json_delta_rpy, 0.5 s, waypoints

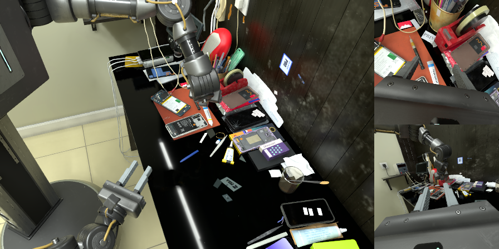R 487 82 194, 1 99 11, 100 -1 5, 34. L 507 545 76, -7 64 -77, 98 17 6, 84. Camera 763 -273 879, -25 61 -75, 91 42 4

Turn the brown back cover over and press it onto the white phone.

{"right": {"position": {"x": 0.1, "y": -0.2, "z": -0.1}, "rotation": {"roll": -0.1, "pitch": 0.0, "yaw": -0.1}}, "left": {"position": {"x": 37.3, "y": 8.8, "z": 8.3}, "rotation": {"roll": 12.2, "pitch": 4.2, "yaw": -34.8}}}
